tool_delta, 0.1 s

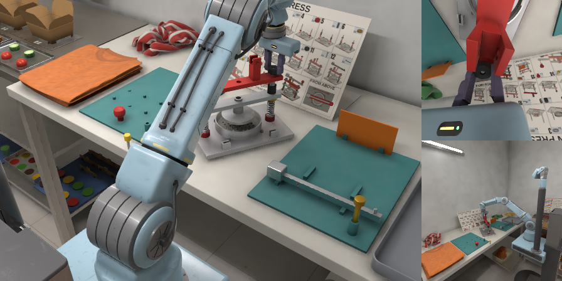R 148 547 1084, 0 100 0, -73 0 68, 29. Base. Camera 1580, -1 59 81, 100 2 0

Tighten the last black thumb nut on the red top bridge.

R492496500500499555472 B500500500
